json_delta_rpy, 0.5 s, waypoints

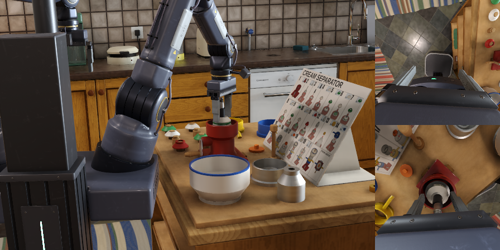R 350 -427 942, 0 0 -100, -85 53 0, 65. L 374 50 1107, 0 0 -100, 0 -100 0, 110. Base. Camera -1197 -342 1328, 97 2 -26, 1 -100 -4

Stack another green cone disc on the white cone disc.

{"right": {"position": {"x": 100.5, "y": 31.4, "z": 9.5}, "rotation": {"roll": 0.1, "pitch": 0.1, "yaw": -0.1}, "grip": 0.63}, "left": {"position": {"x": 0.1, "y": 0.2, "z": -0.1}, "rotation": {"roll": 0.0, "pitch": -0.1, "yaw": 0.0}}, "base": {"forward": -0.1, "left": -0.2, "turn_left": 0.0}}
